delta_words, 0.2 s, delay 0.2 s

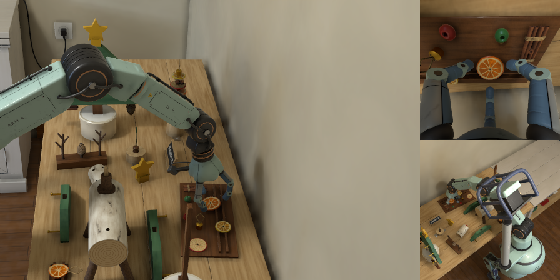R 93 1107 1321, 21 98 1, 45 -11 89, 67, tips 0 -42 147, 36 21 147, -36 21 147. Base. Camera 1147, 5 57 82, 100 -8 0

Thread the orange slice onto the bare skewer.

R right 3 down 7 open 1t500499500i500500500m500500500 B500500500
